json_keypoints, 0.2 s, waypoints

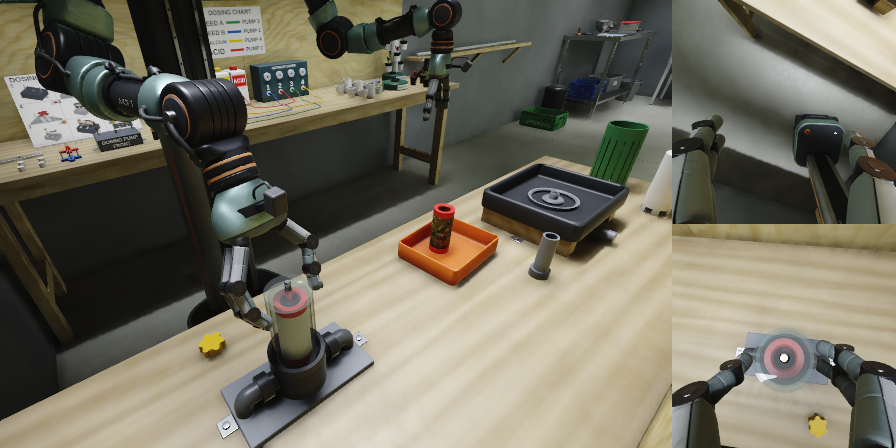R 574 -453 156, 46 -11 -88, -23 -97 0, 69, tips 0 -44 145, 12 43 147, -12 43 147. L 517 334 204, 0 0 -100, 0 -100 0, 126, tips 0 75 145, 12 -74 147, -12 -74 147. Base. Camera 795 -697 455, -44 73 -52, 86 50 -3
{"right": {"points": [518.4, -439.6, 261.5, 584.2, -409.4, 155.9, 563.8, -496.4, 156.1], "thumb": [0.0, -43.6, 145.4], "index": [11.5, 42.9, 146.6], "middle": [-11.5, 42.7, 146.6]}, "left": {"points": [516.9, 333.6, 324.5, 516.6, 260.5, 204.5, 516.6, 406.6, 204.4], "thumb": [0.0, 75.1, 145.4], "index": [11.5, -74.1, 146.5], "middle": [-11.5, -74.1, 146.5]}, "base": [0.0, 0.0, 0.000]}

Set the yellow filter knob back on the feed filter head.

{"right": {"points": [518.1, -440.3, 286.3, 584.2, -410.0, 180.7, 563.6, -497.4, 181.0], "thumb": [0.0, -44.8, 145.5], "index": [11.5, 44.4, 146.5], "middle": [-11.5, 44.1, 146.6]}, "left": {"points": [516.7, 333.2, 324.7, 516.5, 260.2, 204.7, 516.4, 406.3, 204.7]}, "base": [0.1, -0.3, 0.000]}
